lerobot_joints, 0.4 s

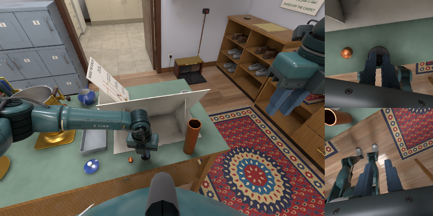R joints 106 65 -81 124 -70 106 -119, 343 -259 380, 0 0 -100, 1 -100 0, 22. L joints 72 25 -104 95 -109 70 -112, 411 70 48, 0 -1 -100, -14 -99 1, 11. Torso joints 480. Base. Head 0 45. Camera 111 0 611, 71 0 -70, 0 -100 0
{"right_j1.pos": 106.1, "right_j2.pos": 65.3, "right_j3.pos": -80.6, "right_j4.pos": 123.8, "right_j5.pos": -70.3, "right_j6.pos": 105.9, "right_j7.pos": -118.7, "right_grip.pos": 20, "left_j1.pos": 72.2, "left_j2.pos": 24.6, "left_j3.pos": -104.4, "left_j4.pos": 95.3, "left_j5.pos": -109.4, "left_j6.pos": 70.1, "left_j7.pos": -112.0, "left_grip.pos": 10, "t1.pos": 480.2, "forward.pos": 0.0, "left.pos": 0.0, "turn_left.pos": 0.0, "pan.pos": 0.0, "tilt.pos": 44.7}

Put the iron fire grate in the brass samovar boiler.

{"right_j1.pos": 106.2, "right_j2.pos": 65.3, "right_j3.pos": -80.5, "right_j4.pos": 123.7, "right_j5.pos": -70.2, "right_j6.pos": 106.0, "right_j7.pos": -118.6, "right_grip.pos": 20, "left_j1.pos": 76.8, "left_j2.pos": 25.9, "left_j3.pos": -103.5, "left_j4.pos": 99.5, "left_j5.pos": -105.6, "left_j6.pos": 72.9, "left_j7.pos": -110.8, "left_grip.pos": 0, "t1.pos": 479.6, "forward.pos": 0.0, "left.pos": 0.1, "turn_left.pos": 0.0, "pan.pos": 0.2, "tilt.pos": 44.7}
